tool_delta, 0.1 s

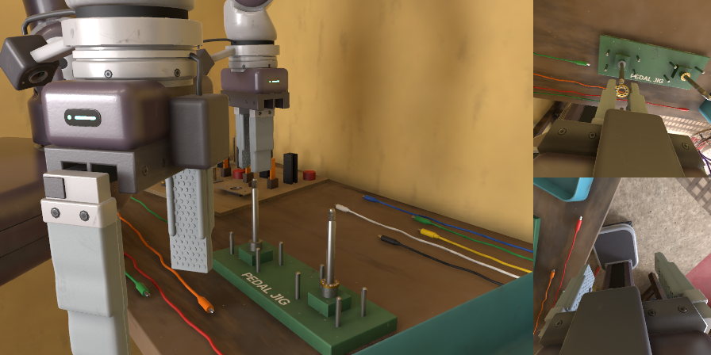R -69 134 256, 0 100 0, -29 0 -96, 94. L -17 140 627, 1 100 0, 56 -1 -83, 20. Base. Camera 304, 0 25 97, 100 1 0

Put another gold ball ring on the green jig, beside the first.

R500500500500500500500 L499500505500500500480 B500500500
